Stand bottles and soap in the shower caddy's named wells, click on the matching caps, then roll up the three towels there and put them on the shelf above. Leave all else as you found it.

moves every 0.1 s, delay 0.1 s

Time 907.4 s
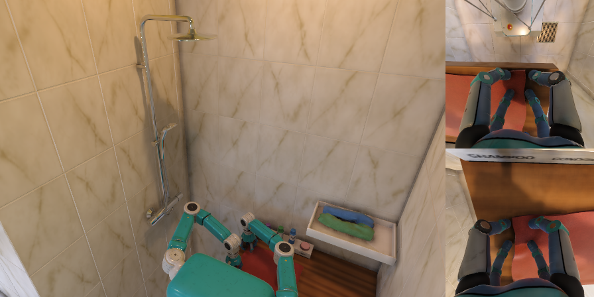C530 R545835541508600496527494404043t500472623i528500623m500528623r472500623e578780481 L518835500506600497404505472037t500529623i528500623m500478626r479500625e460771547

Lm500504500r504500500
Rm500498501r498500500 Lm500505500
Rr503500500 Lm500505499
Rm500498501r502500501 Lm500506499r505500499
Rm500498501 Lr506500499
R500500500m500498501 Lm500506499
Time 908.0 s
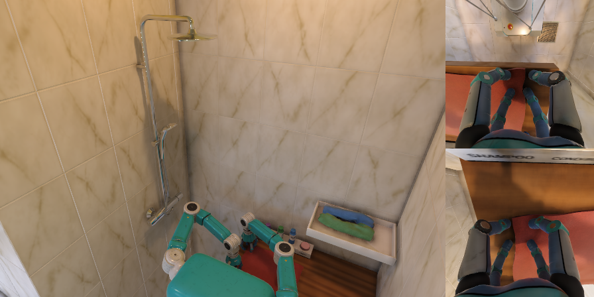C530 R545835541508600496527494404042t500472623i528500623m500527624r473500624e578780481 L518835500506600497404505472036t500529623i528500623m500479627r483500626e460771547

Rr501500500 Lm500507498r506500498
Rm500498501 Lr507500498
Rr502500500 Lm500507498r507500498
Lr507500498
Rm500497500 Lr507500497
hold
Lr505500498
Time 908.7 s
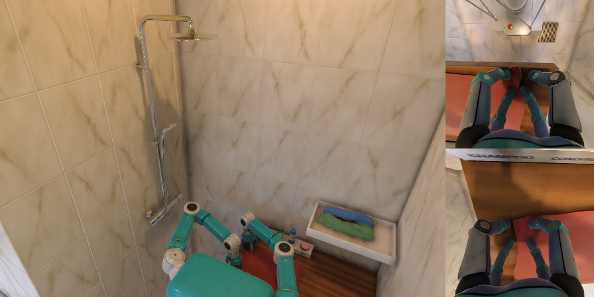C530 R545835541508600496527494404041t500472623i528500623m500527626r475500624e578780481 L518835500506600497404505472035t500529623i528500623m500480627r491500623e460771547

hold
hold
Lm500507498
hold
Lm500506498
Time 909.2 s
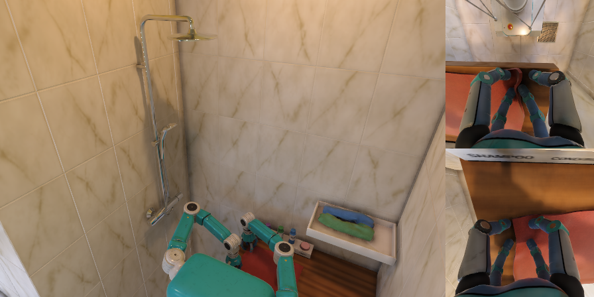C530 R545835541508600496527494404041t500472623i528500623m500526626r475500624e578780481 L518835500506600497404505472033t500529623i528500623m500482626r495500622e460771547

Lm500506498
Lm500506498
Lm500506498
R500500500 L499500499
Lm500506498
R500499500 L499499500
Rm500497500 Lm500506498
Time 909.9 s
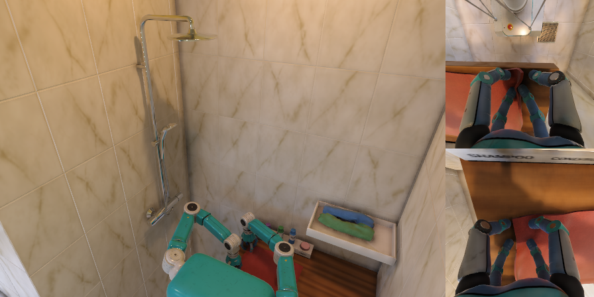C530 R545835541508600496527494404041t500472623i528500623m500526626r475500624e578780481 L518835500506600497404505472031t500529623i528500623m500484625r495500622e460771547

Lm500506498
R500498500 L499499499m500506498
Rm500497500 L499498499m500506498
hold
R499499499 Lm500506498
